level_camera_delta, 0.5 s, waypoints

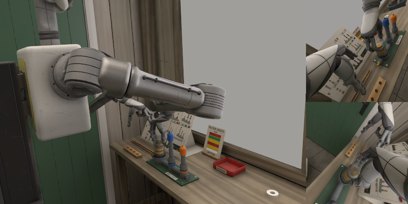R -4 454 1195, 1 100 0, -55 1 83, 51, tips 13 17 134, 26 84 135, 6 84 135, -11 44 63. L -99 403 1318, 5 100 0, -100 5 -3, 104, tips 9 10 133, 26 -112 135, 6 -113 135, -11 -43 71. Base. Camera 585, -1 21 98, 100 7 0

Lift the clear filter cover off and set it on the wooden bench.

R500500501500381501485t500522496i499489499m500489498r500502497 L500500500500500500500t500500500i500500500r500500500 B500500500
